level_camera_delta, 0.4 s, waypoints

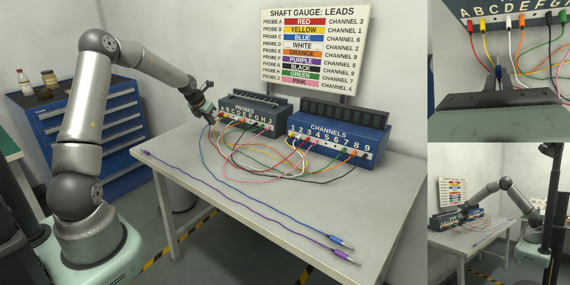R -46 474 1077, 35 87 36, 72 0 -70, 12. Base. Camera 557, -4 47 88, 100 7 0

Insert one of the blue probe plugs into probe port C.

R550507551500500500488 B500500500
